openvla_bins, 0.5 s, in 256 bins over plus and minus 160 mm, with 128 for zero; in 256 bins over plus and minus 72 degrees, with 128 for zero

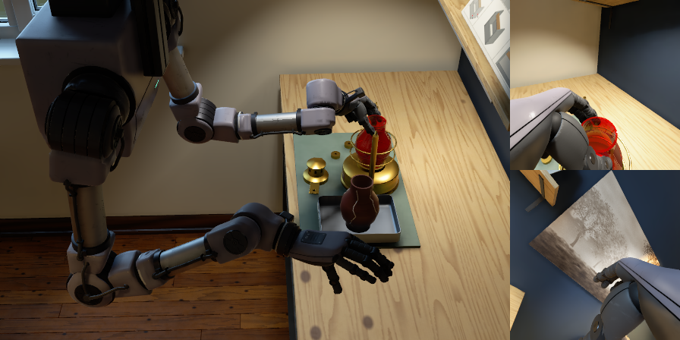R 194 197 1241, 63 75 18, 68 -43 -59, 96, tips 15 -12 123, 26 105 124, 5 106 125, -16 106 122, -40 102 103. L 319 -118 1809, 62 69 37, -23 61 -76, 48, tips 15 -14 125, 23 -77 125, 5 -78 125, -12 -43 56, -28 -40 50. Base. Camera 1230, -2 -78 -62

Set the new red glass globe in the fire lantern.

128 128 128 128 128 128 255 128 128 128 128 128 128 128 128 128 128 128 128 128 128 128 128 129 129 128 128 128 144 127 145 130 129 118 129 128 117 130 128 128 128 128 128 128 128 128 128
